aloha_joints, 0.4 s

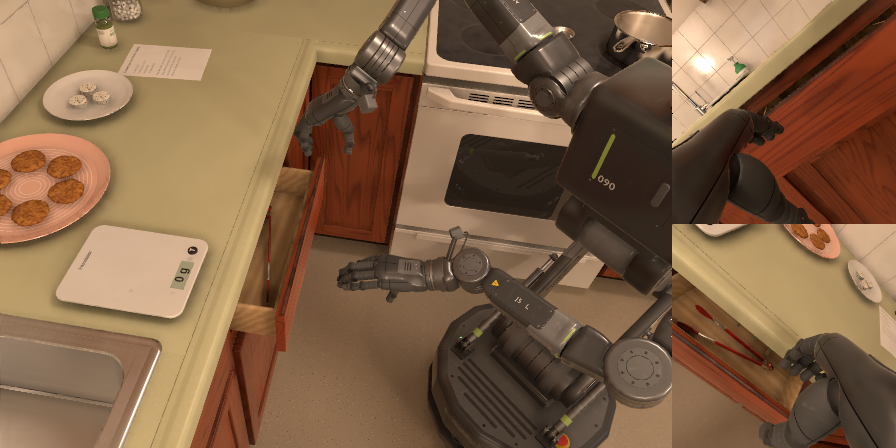R joints -6 120 5 114 83 -62 77, 433 -447 272, -8 7 -99, 76 -64 -11, 65, tips 15 7 124, 21 87 125, 4 87 125, -12 87 122, -27 89 109. L joints 66 2 -93 86 0 -43 72, 481 -229 86, 35 -35 -87, -61 62 -50, 96, tips 15 12 123, 21 -106 124, 4 -107 125, -12 -106 122, -28 -104 102. Torso joints 243. Camera 957 234 998, -43 -52 -74, -80 59 5
[1.150, 0.038, -1.619, 1.501, -0.004, -0.747, 1.257, 1.00, 0.015, 0.012, 0.123, 0.021, -0.106, 0.124, 0.004, -0.107, 0.125, -0.012, -0.106, 0.122, -0.028, -0.104, 0.102, -0.109, 2.100, 0.092, 1.989, 1.453, -1.079, 1.350, 0.67, 0.015, 0.007, 0.124, 0.021, 0.087, 0.125, 0.004, 0.087, 0.125, -0.012, 0.087, 0.122, -0.027, 0.089, 0.109, 0.243]

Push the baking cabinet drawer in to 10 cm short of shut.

done
